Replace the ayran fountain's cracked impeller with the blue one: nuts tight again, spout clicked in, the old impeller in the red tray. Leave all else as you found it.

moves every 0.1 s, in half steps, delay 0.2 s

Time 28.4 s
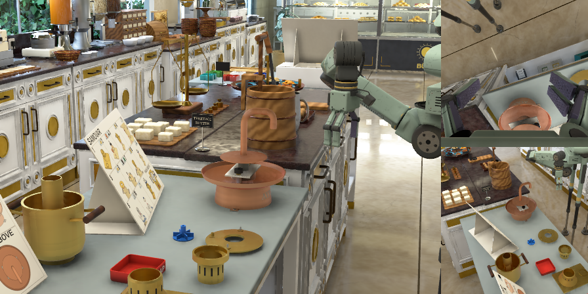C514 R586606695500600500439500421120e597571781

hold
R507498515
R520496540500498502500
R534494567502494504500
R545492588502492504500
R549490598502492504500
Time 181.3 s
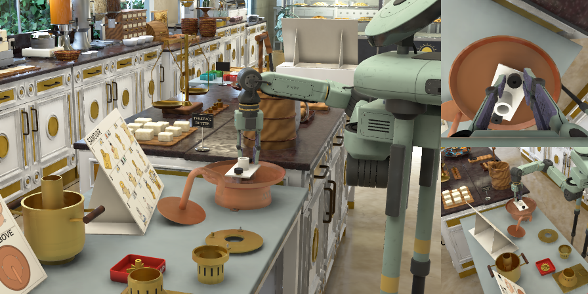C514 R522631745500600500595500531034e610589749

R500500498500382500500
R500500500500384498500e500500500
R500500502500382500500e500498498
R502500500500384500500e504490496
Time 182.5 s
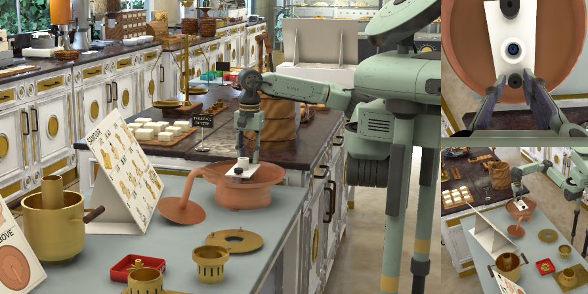C514 R523631745500600500401500515034e611589749

R500498500500382500500e500498500
R498500500500396500500e500494498
R500500500500414500466
R500500500500450500500
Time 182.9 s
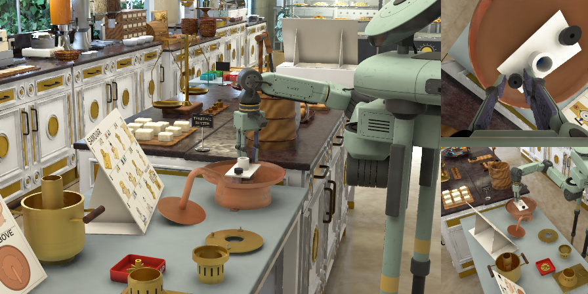C514 R523631745500600500426500433034e611589749

R500500500500494500500
R500500500500548500500
R500500502500592500500
R502500502500612500500
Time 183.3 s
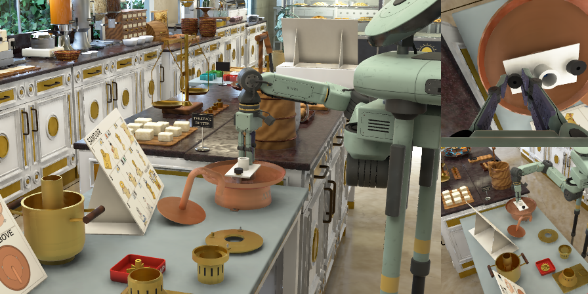C514 R523631745500600500443500418026e611590749

R502500502500620500500e508452481
R502500502500622500500
R502500502500618500500e501484494
R502500500500620500500e500494498
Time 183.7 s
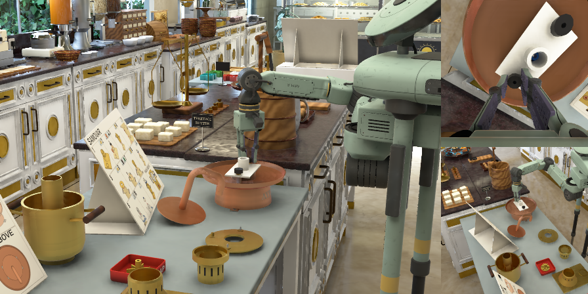C514 R522631745500600500400500498025e612581746

R502500500500618500500e498500500
R502502500500620500500e498506502
R502502500500620500500e498504502
R502502500500620500500e500500500
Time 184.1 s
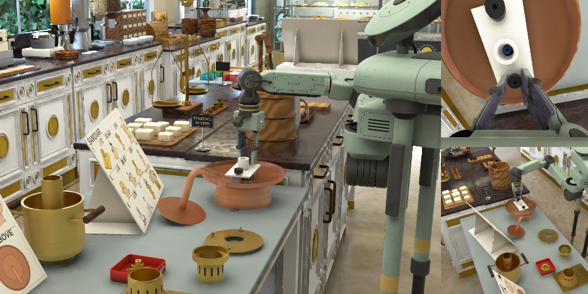C514 R522631745500600500428500569025e612581746

R502502500500620500500e500498498
R502502500500620500500e500496498
R502502500500618500500e500498500
R502500500500620500500e498506502
